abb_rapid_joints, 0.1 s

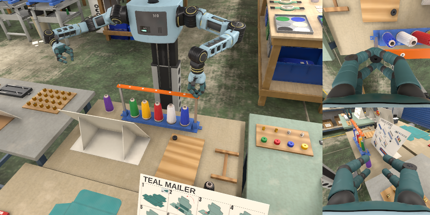R joints -40 62 50 83 134 -92 3, 364 -478 342, 43 81 -40, 88 -47 0, 28, tips 18 -22 131, 19 22 131, -19 22 131, -19 -22 131. L joints 65 72 -69 108 -98 89 -59, 442 341 255, 0 0 -100, -5 -100 0, 0, tips 20 0 127, 19 -6 130, -19 -2 129, -19 4 128. Torso joints 832. Base. Camera 1393 500 968, -72 -27 -64, -30 95 -7
T_ROB_R: MoveAbsJ [-39.7,61.6,50.1,82.7,134.1,-91.8,2.9], vmax, fine, tool0;
T_ROB_R: g_MoveTo 27.9;
T_ROB_R: Set_thumb [18.3,-21.9,131.4];
T_ROB_R: Set_index [18.6,22.2,131.0];
T_ROB_R: Set_middle [-18.6,21.9,130.9];
T_ROB_R: Set_ring [-18.6,-22.3,130.9];
T_ROB_L: MoveAbsJ [65.1,72.3,-69.4,107.7,-98.1,89.1,-59.0], vmax, fine, tool0;
T_ROB_L: g_MoveTo 0.0;
T_ROB_L: Set_thumb [19.6,0.3,126.8];
T_ROB_L: Set_index [18.6,-5.9,130.3];
T_ROB_L: Set_middle [-18.6,-2.0,128.7];
T_ROB_L: Set_ring [-18.6,4.4,128.4];
Set_torso [831.9];
Set_base [0.0,0.0,0.0];

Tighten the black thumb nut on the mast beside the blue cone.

T_ROB_R: MoveAbsJ [-39.7,61.7,50.1,82.7,134.1,-91.7,3.0], vmax, fine, tool0;
T_ROB_R: g_MoveTo 27.6;
T_ROB_R: Set_index [18.6,22.3,131.0];
T_ROB_R: Set_middle [-18.6,22.5,130.9];
T_ROB_R: Set_ring [-18.6,-22.6,130.9];
T_ROB_L: MoveAbsJ [65.0,72.3,-69.5,107.6,-98.2,88.8,-82.1], vmax, fine, tool0;
T_ROB_L: Set_thumb [18.5,-16.6,115.8];
T_ROB_L: Set_index [18.6,27.6,104.8];
T_ROB_L: Set_middle [-18.6,27.0,106.1];
T_ROB_L: Set_ring [-18.6,-25.4,106.7];
